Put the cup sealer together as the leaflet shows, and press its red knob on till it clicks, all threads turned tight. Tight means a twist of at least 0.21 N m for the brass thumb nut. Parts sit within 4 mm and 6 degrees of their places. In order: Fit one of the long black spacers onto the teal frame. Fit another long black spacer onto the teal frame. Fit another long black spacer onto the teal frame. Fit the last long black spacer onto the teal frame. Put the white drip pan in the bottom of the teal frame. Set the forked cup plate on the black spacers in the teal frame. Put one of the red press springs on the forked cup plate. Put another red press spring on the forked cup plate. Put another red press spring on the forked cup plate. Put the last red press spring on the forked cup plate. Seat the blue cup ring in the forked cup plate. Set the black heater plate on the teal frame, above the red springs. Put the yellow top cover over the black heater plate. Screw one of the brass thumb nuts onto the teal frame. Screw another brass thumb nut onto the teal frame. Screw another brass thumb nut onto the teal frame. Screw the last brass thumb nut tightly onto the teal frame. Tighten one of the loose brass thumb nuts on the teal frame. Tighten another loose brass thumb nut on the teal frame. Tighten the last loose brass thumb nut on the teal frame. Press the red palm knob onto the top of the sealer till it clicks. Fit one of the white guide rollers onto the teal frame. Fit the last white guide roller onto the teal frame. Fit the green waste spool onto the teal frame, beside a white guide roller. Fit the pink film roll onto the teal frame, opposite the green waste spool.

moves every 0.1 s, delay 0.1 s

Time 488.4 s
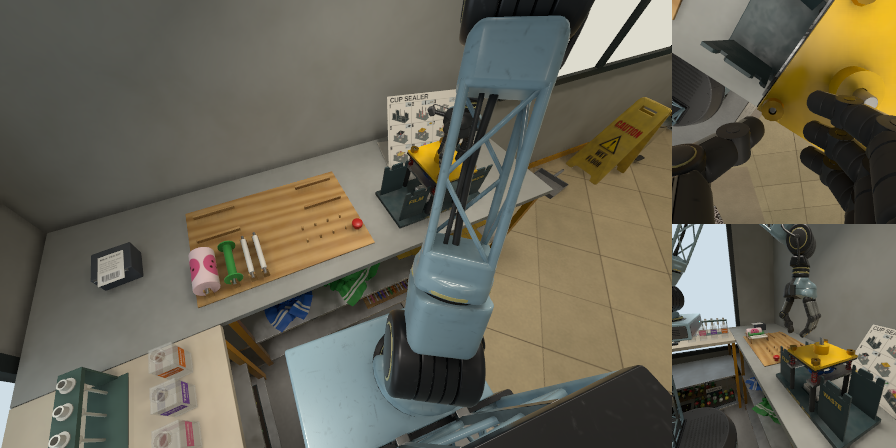C553 R588650433500600501543499590036t500469676i530529678m500529678r470529678e547519344 E481553

R504515492500482500500
R503521495500490500500
R501520498
R500513500500499500500
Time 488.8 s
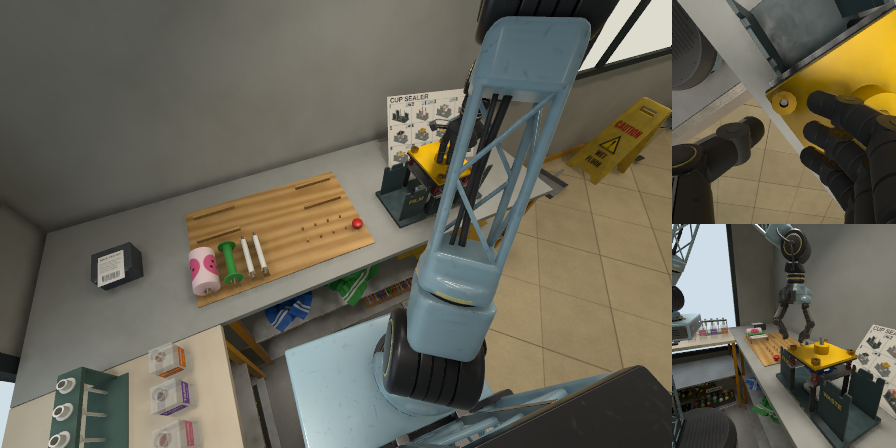C553 R590656429500600500521500598036t500469676i530529678m500529678r470529678e550520345 E481553

R500506500
hold
hold
hold
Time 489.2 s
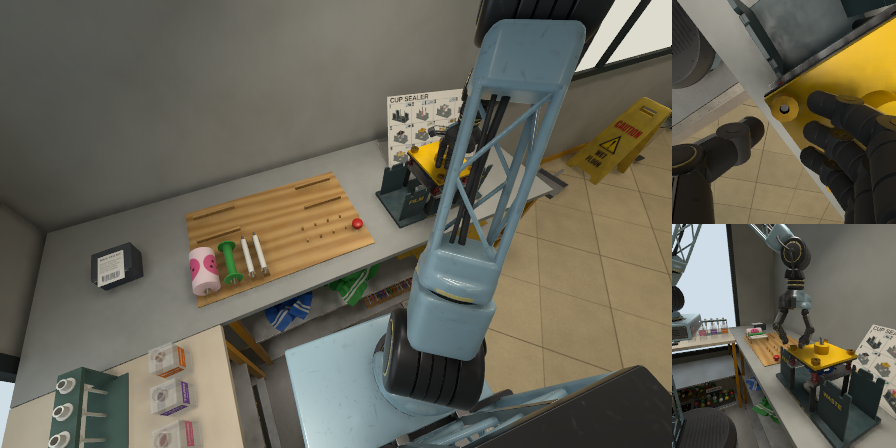C553 R590659429500600500521500598036t500469676i530529678m500529678r470529678e550521346 E481553

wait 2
R499506500
R498513500
R498515500
R499512500
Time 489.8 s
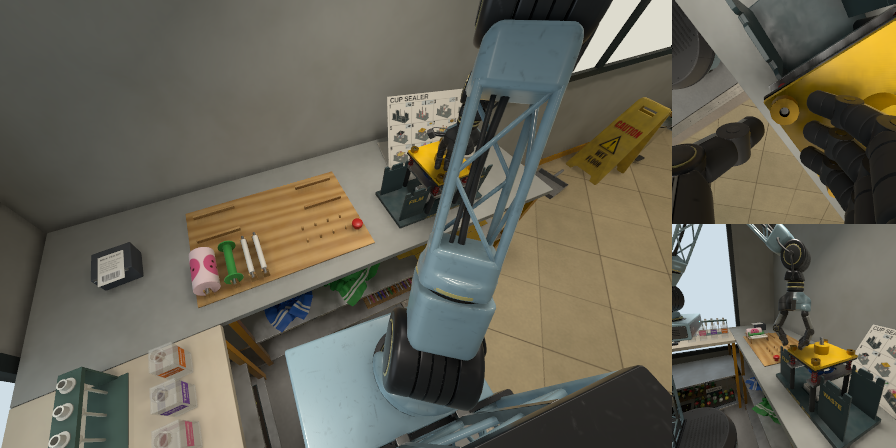C553 R590662430500600500521500598036t500469676i530529678m500529678r470529678e551522348 E481553

R499507499
hold
R500500500
Rt500502500i500499500m500498500r500498500
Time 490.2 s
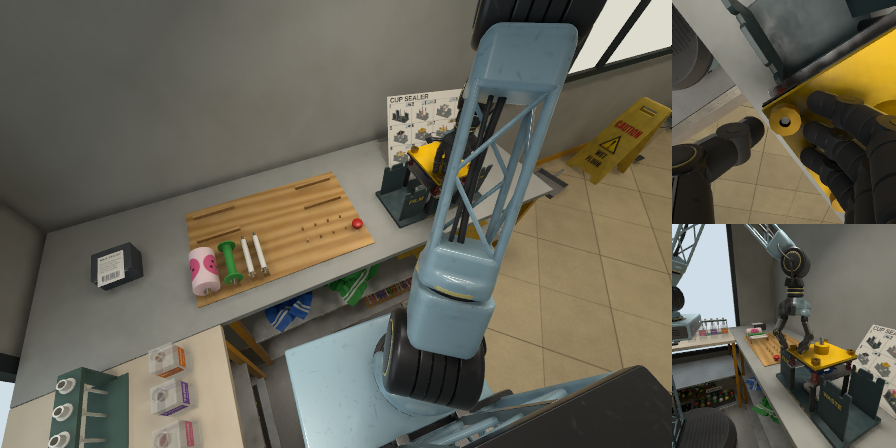C553 R589665429500600500521500598036t500469676i530529678m500529678r470529678e551523349 E481553

Rt500505500i500496500m500495500r500495500
hold
Rt500505500i500496500m500495500r500495500
Rt500505500i500496500m500495500r500495500
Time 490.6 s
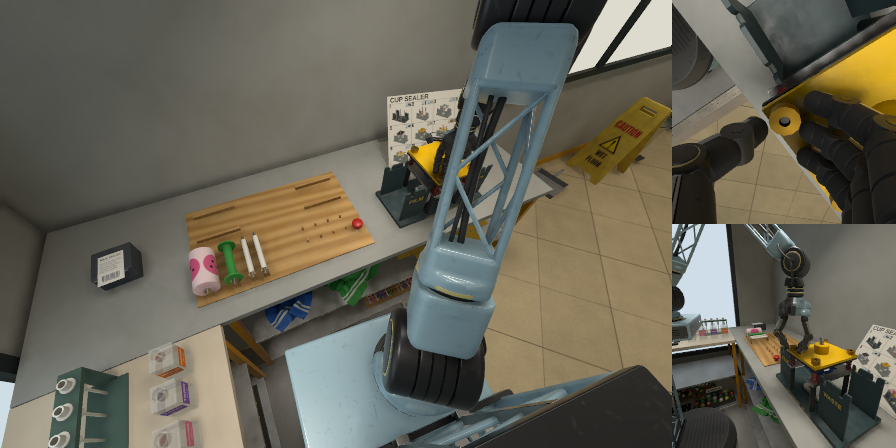C553 R590665429500600500521500598027t500474676i530525678m500524678r470524678e551523349 E481553

Rt500505500i500496500m500495500r500495500
Rt500505500i500496500m500495500r500495500
Rt500499500i500496500m500499500r500495500
Rt500499500i500496500r500495500
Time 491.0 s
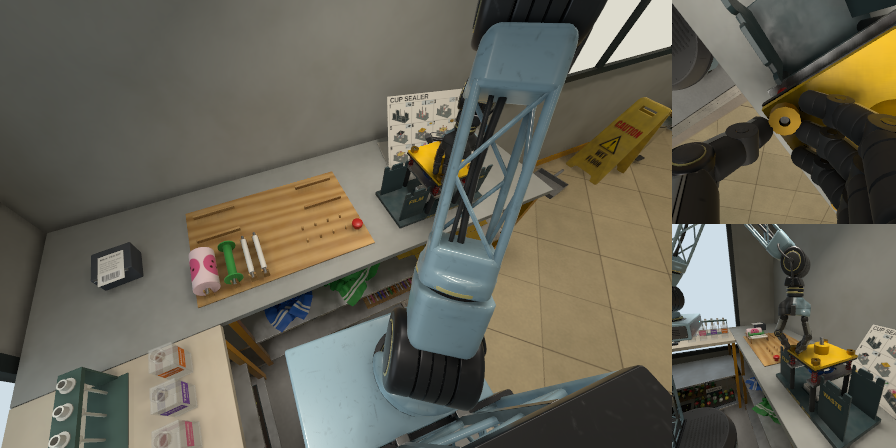C553 R590665429500600500521500598020t500477676i530521678m500521679r470518678e551523349 E481553

Ri500496500m500500499r500495500
Ri500496500r500495500
Ri500496500r500495500
Ri500496500r500495500
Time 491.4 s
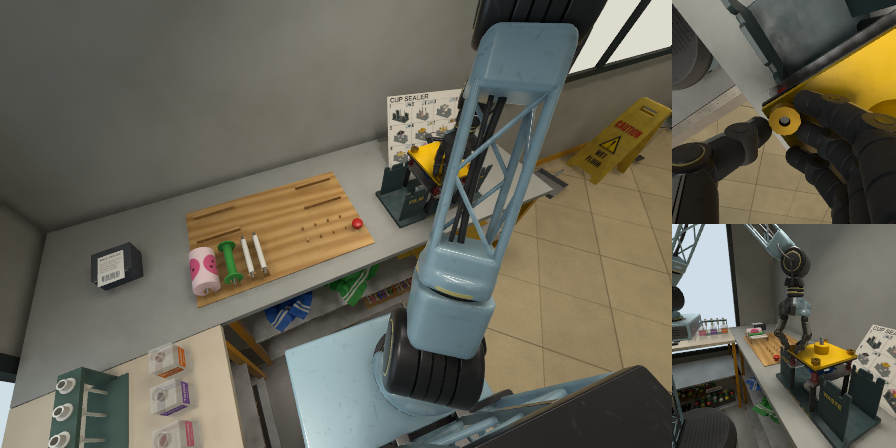C553 R590665429500600500521500598022t500476676i530516678m500521678r470512678e551523349 E481553

Ri500496500r500495500
Ri500495500r500496500
Ri500495500
Ri500495500
Rt500501500i500497500m500500501
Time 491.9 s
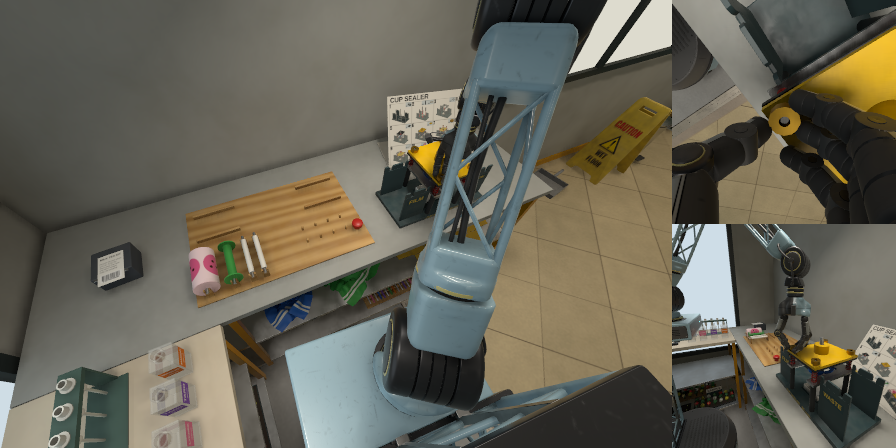C553 R589665430500600500521500598022t500476676i530512679m500521678r470507678e551523349 E481553

Rt500512496i500494497m500495498r500494497
Rt500523490i500488494m500489496r500488494
Rt500526488i500486493m500486495r500487494
Rt500519491i500490495m500489496r500494497
Rt500521491i500488495m500487496r500497499
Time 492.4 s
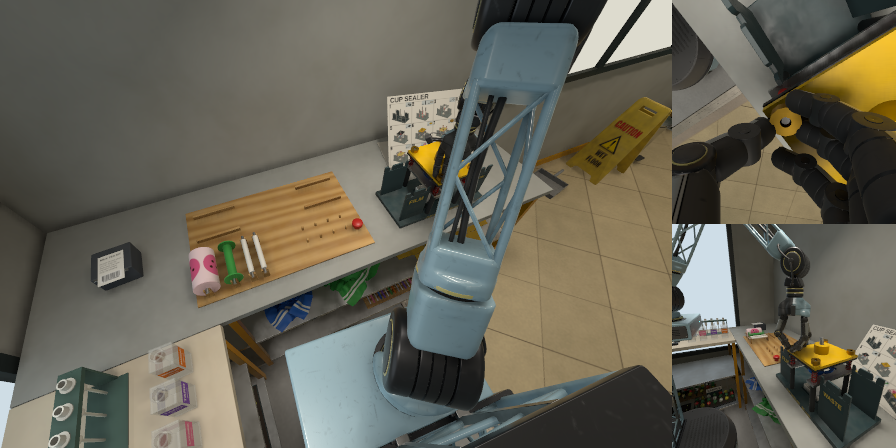C553 R589665429500600500521500598017t500480675i530510678m500521678r470495673e551523349 E481553

Rt500523489i500487494m500485495r500498499
Rt500526487i500485493m500483494r500497498
R500499501500502500500
R500499500500510500500t500526487i500484493m500482494r500497499
R500499499500520500500
